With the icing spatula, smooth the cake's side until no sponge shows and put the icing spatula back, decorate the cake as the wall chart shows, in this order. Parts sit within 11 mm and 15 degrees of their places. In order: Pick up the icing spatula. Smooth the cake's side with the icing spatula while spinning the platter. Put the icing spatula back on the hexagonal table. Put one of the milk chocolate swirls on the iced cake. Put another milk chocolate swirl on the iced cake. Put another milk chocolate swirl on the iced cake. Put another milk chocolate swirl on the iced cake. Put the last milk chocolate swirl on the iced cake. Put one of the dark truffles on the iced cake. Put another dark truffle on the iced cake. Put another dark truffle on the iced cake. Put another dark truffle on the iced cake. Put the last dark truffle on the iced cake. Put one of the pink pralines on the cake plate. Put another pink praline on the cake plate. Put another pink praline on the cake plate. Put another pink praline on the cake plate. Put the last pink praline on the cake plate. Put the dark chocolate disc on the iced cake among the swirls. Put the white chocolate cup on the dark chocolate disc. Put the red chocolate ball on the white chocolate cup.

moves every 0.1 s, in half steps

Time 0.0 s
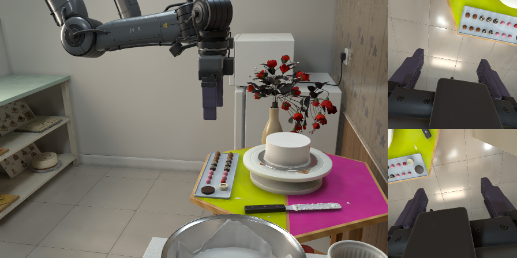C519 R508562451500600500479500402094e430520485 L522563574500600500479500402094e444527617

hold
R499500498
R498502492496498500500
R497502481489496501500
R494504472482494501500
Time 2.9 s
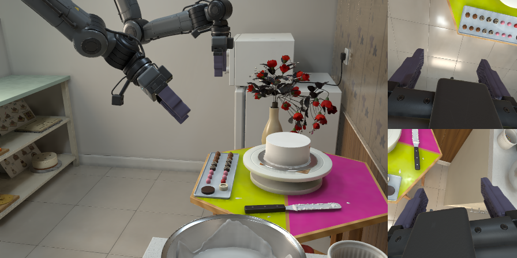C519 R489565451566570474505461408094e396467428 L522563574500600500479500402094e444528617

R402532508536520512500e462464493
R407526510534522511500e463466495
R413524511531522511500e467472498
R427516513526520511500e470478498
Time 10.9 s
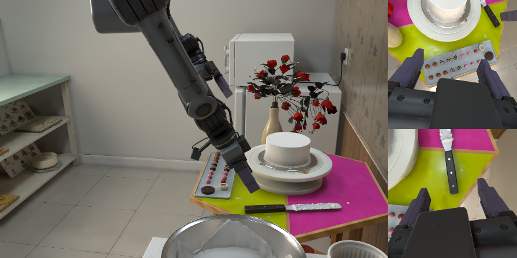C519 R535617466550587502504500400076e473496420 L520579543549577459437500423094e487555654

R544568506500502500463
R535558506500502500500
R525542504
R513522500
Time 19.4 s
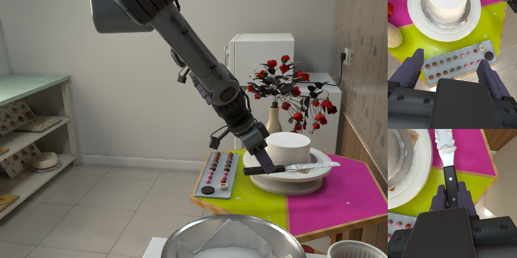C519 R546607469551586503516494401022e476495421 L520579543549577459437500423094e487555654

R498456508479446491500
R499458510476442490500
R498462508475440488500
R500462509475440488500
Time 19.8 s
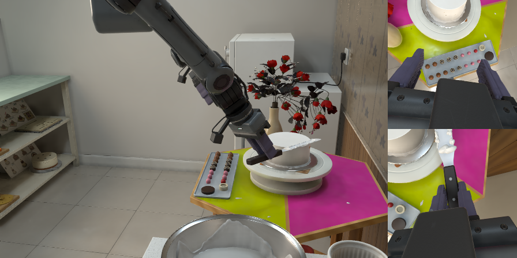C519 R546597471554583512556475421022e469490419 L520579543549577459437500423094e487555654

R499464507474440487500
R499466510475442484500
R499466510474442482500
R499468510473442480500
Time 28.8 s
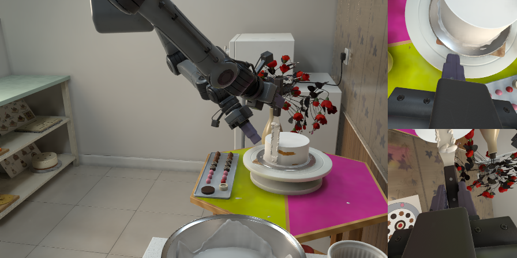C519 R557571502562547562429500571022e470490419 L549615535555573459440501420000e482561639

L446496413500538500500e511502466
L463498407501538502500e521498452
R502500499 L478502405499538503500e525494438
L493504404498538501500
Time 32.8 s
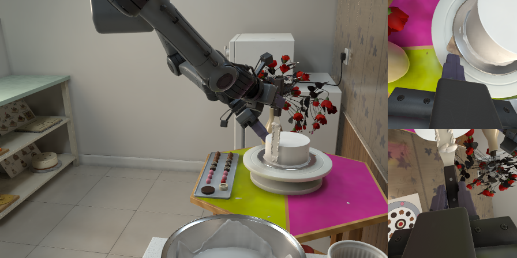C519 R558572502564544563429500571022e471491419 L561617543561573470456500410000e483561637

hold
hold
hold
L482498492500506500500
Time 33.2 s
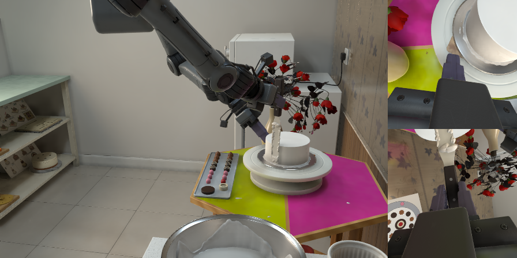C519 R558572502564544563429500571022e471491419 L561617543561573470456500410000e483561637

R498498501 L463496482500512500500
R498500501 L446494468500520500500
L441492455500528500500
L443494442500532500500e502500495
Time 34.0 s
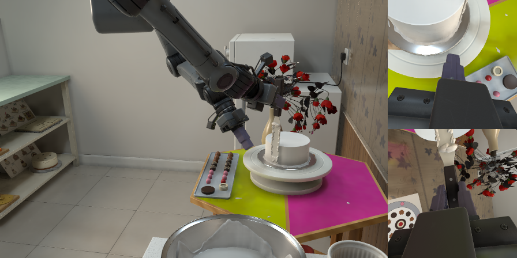C519 R558572502564544563430500571022e471491419 L541615520545573449424501435000e483562632

L492502418498532501500
L504504420500530500500
L512506425500530500500
L517506439500524500500e538474440
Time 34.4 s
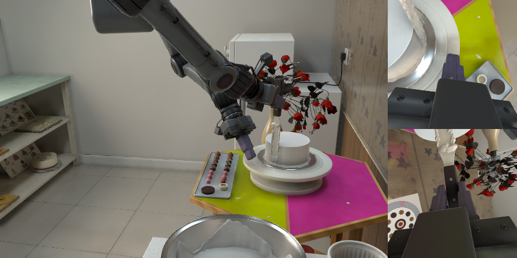C519 R558572502564544563429500571022e471491419 L541616502532573439411500454000e489559617

L517506456500516500500
L510512476
L503518494
L498516501
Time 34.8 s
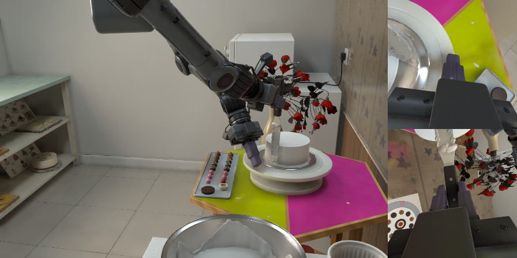C519 R558572502564544563429500571022e471491419 L543619496527573437408500461000e493556610

L499510503
L496506509
L490506519501496502500
R499500503 L486506533501490502500
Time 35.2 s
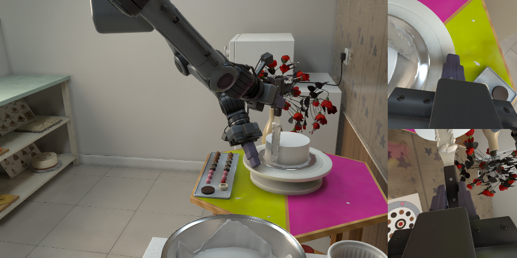C519 R558572502564544563429500571022e471491419 L542619498528572437408500460000e492557612

R501500502501500497500 L485506543501486502500
L487508551502482499500
L490508553502478499500
L494508556501478502500
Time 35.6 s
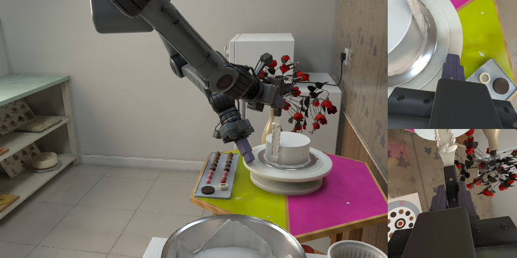C519 R558572503564543564429500571022e471492419 L539619507536572441415500448000e487560622

L498508558501480502500
L505508559501478502500
R498500501 L509508559503478501500e487502539
L516508558503478501500e491500534
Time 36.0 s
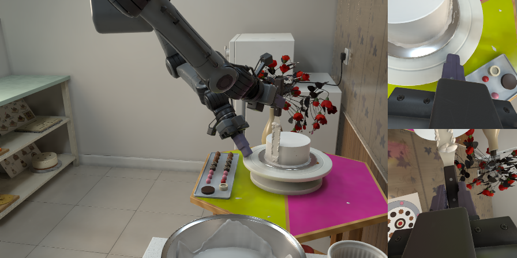C519 R558572503564543564429500571022e471492419 L540619519544572447424500435000e482562631

R499500498 L519508556501478502500
L524508553501478502500
L528508551503478501500
L534508550503478501500
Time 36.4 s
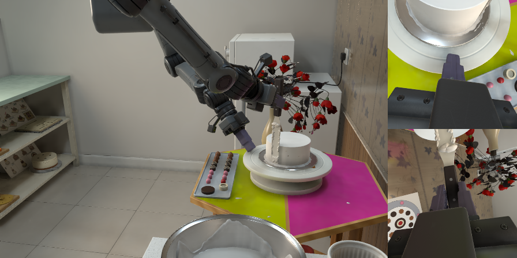C519 R558572502564543564429500571022e471491419 L545619530552573455435500424000e480562636

L537508546500478500500
L539508542500478500500
L541508537503478501500
L541508533503480501500
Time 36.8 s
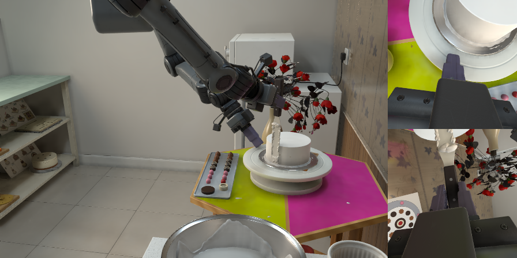C519 R558572502564543564429500571022e471491419 L554619539559572464448500415000e480562637

L539508526501482502500
L531508519501488502500
L521508514501494502500
R497500499 L511508508
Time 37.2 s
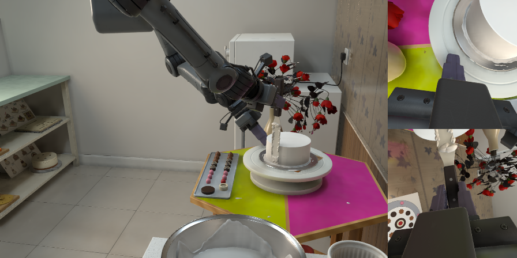C519 R558572502564543563429500571022e471491419 L561619543561573469455499411000e482562636

L503506505e508498502
L497494504
L497482504502498499500
L500482500
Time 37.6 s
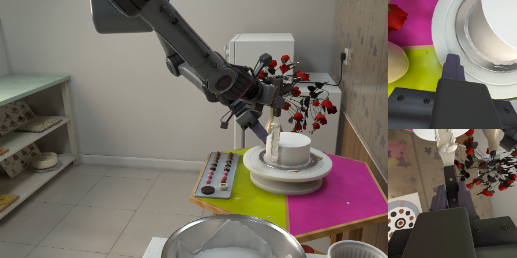C519 R557572502564543564429500571022e471492419 L561617543562573470456500410000e483562637

R502498499498500501500
hold
hold
R500500500502500499500 L482498492500506500500
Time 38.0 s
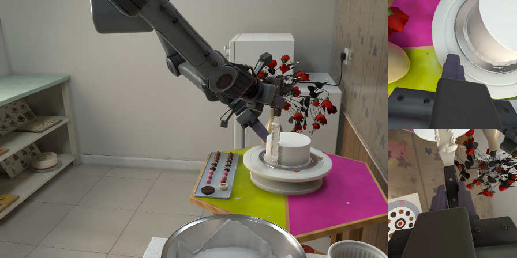C519 R558572502564544563429501571022e471491419 L561617543562573470456500410000e483561637

L461496483500512500500
L446496468500520500500
L441494455500528500500
L442494443500532500500
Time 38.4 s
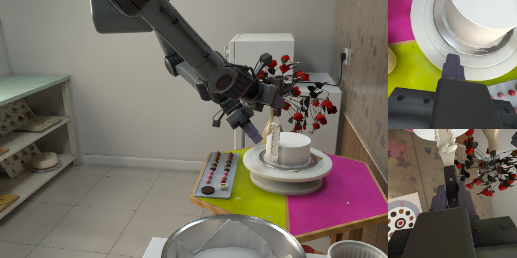C519 R558572502564543564429500571022e471491419 L550615536557573461443500418000e480562638

L446496434500532500500
L456496424498532501500e511498469
L468498420501534502500
L480500418500534500500
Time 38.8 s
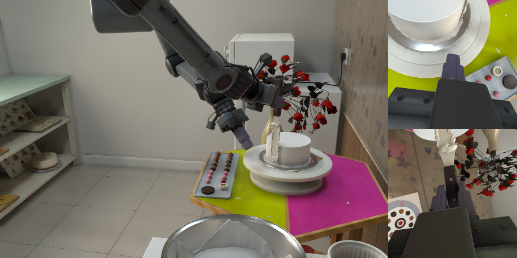C519 R558572502564543564429500571022e471491419 L540615520545573449425500434000e482562632

L491504416500532500500
L503506418500532500500
L513506424500530500500
L517504439501524502500
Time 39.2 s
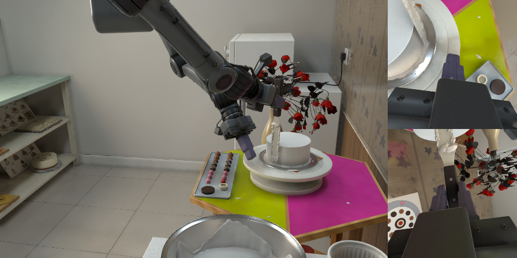C519 R558572502564543563429500571022e471491419 L541616502532573439411501454000e489559617

L516504455499516503500
L512512475498508501500
L503520494
L500516500
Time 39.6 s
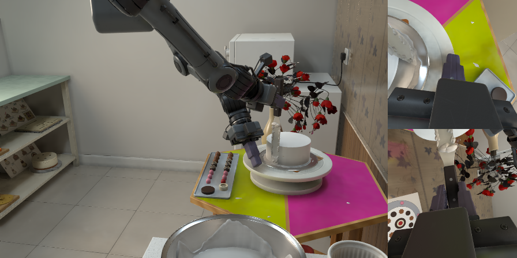C519 R558572502564543564429500571022e471491419 L543619496527573437408500461000e492556609

L499510503
L496506509
L493506520502496499500
L488506532503490501500
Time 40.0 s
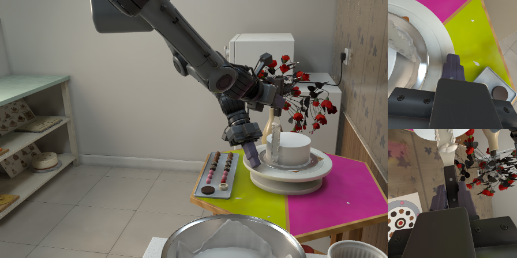C519 R558572502564543564429500571022e471491419 L542619497528572437408500460000e491557611

L485506543501484502500
L487506551500480500500e479518548
R498500501 L490506556502478499500
L495508557503478501500
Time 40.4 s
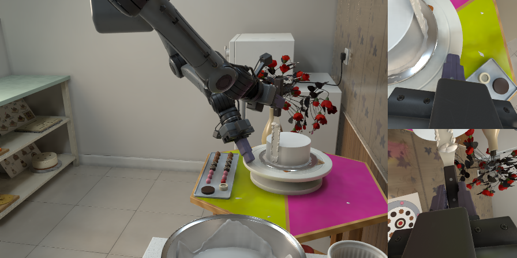C519 R557572502564543564429500571022e471491419 L539619507536572441414500448000e486561622

R499500498 L499508557501478502500
L504508557501480502500
L509508559503480501500
L514508559503478501500
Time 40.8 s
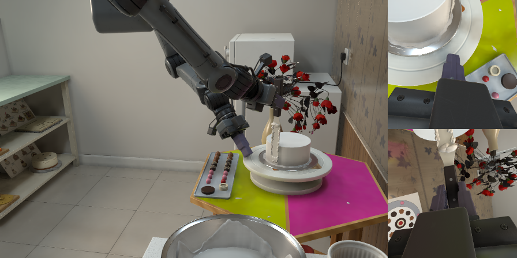C519 R557572502564543564429500571022e471491419 L540619519544573447423500436000e481562630

L519508556501478502500
R499500498 L524508553501478502500
L529508553502478499500
L533508548502478499500
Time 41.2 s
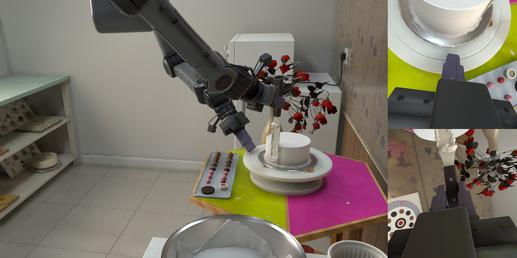C519 R557572502564543564429500571022e471491419 L545619530552572455435500424000e479563636

L537508546501478502500e504498511
L541508541501476502500
R500498500 L543508538500478500500
L542508532500480500500
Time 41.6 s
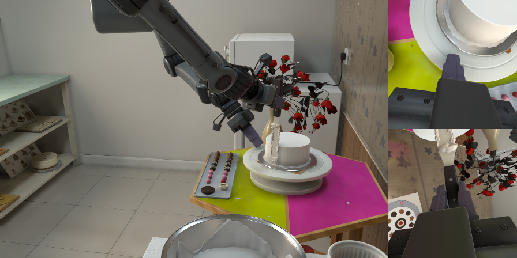C519 R557572502564543564429500571022e470491419 L554619539558572464448499415000e480562637

L539508526503482501500
L531508519503488501500
L521508514501494502500
R498500501
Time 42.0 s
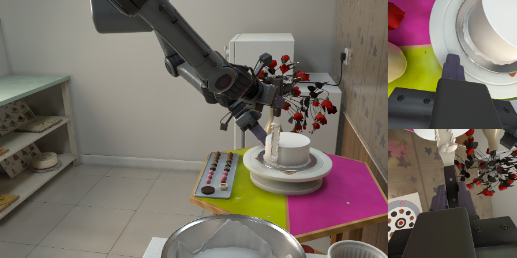C519 R557572502564543563429500571022e470491419 L561619543562573469455500410000e481562635

L500506504
L497494504
L499482503
L501482502500498500500
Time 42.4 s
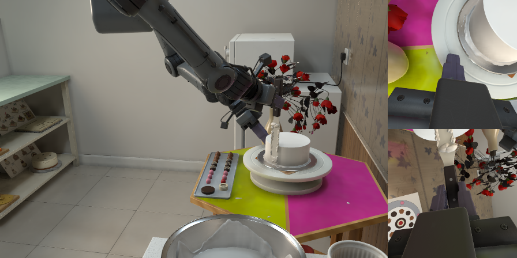C519 R557572502564543564429500571022e470491419 L561617543561573470456500410000e481562636

hold
hold
hold
R498498496501500502490 L484492520500506500540
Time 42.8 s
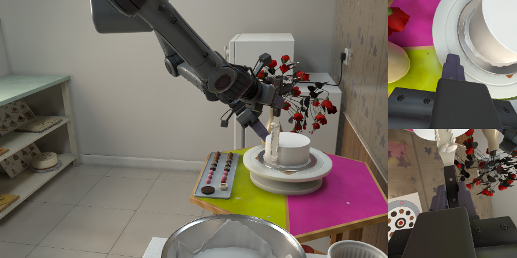C519 R557572502564543564429500571022e470491419 L561617543561573470456500410000e481562636

R492494490 L464482542501514502540
R477486478502500504500 L449478565504518503540e467490586
R464480463506504506500 L441472571504522503540e463484595
R470484462510512515500 L437468573502524504540e457478596
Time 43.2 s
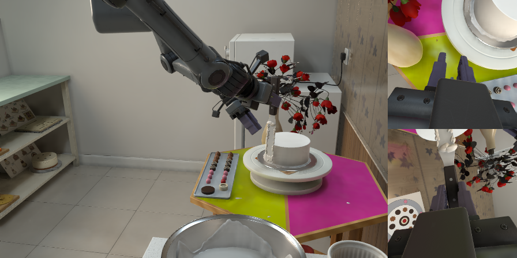C519 R553569497563544563430497572022e464487418 L551611556556574464445501417031e474560653

R479494470516518525500 L437468576502522504540e456470595
R487502473523526533500 L438468577502522504500
R488510470527532540500 L437470576502524504500
R490518469528536544500 L437470576502524504500
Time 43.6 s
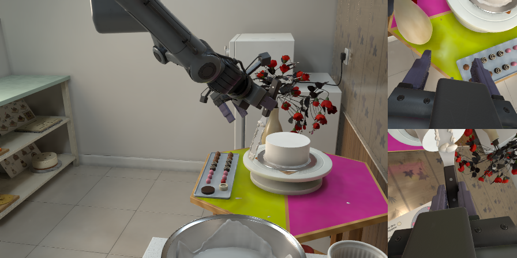C519 R549569490563550559450469581022e458482418 L537604573547576456431501427071e465552674

R495522471529538545500 L438470577502524504500
R499526473530542543500 L440470574502522504500
R501528477529544541500 L445474566502520504500
R501528481529544541500 L457480551502516504500
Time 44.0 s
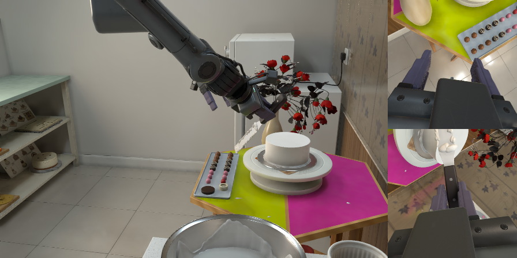C519 R548574484563558552491440579022e457482418 L523598589538578450420500440071e459536691

R504526482529544541500 L471486534501512502500
R504526482528546539500 L486492517
R503526485529548537500 L496498505
R502526487528548535500
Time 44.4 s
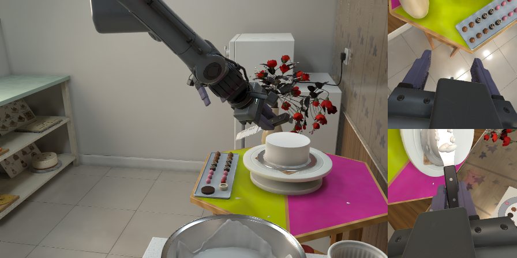C519 R549580480561566544536428559022e460484418 L519596594535578449417500444071e458530696

R502526487528548535500
R503528489527550533500
R505528488526552531500
R503526489526554531500
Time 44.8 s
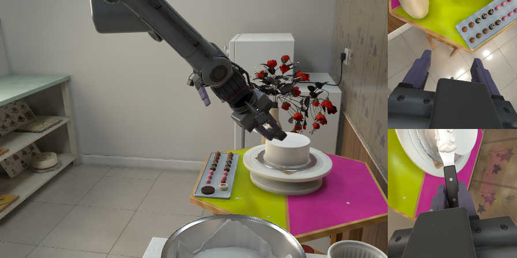C519 R549587478558573536570433523022e463486418 L519596593535578449417500444071e458530696

R503526489527554529500
R503526489526554527500
R504528491526556527500
R504528491525558525500
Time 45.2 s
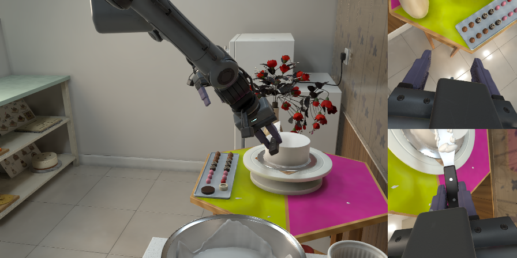C519 R550593475555579527583450477022e467489419 L519596593535578449417500444071e458530696

R504528491524558523500
R503528489523558522500
R504530491523558522500
R504530491522560520500e533512507
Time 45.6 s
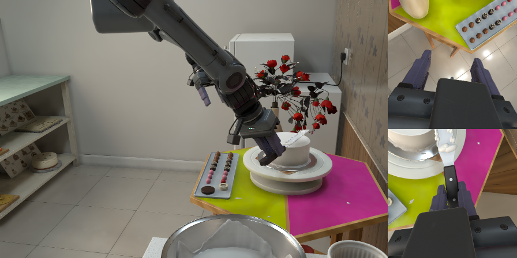C519 R551599473551584518570472434022e473492420 L519596593535578449417500444071e458530696

R504532491521562518500
R505532493519562515500
R500538491519560515500
R502534492517556511500
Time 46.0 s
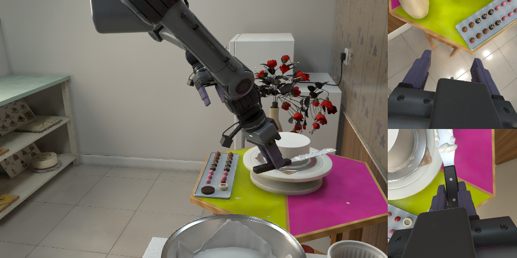C519 R552607472546588508534491406022e480496422 L519596593535579449417500444071e458530696

R505532493514550508500
R503536496510536506500
R503540496506522503500
R503556494504510503500
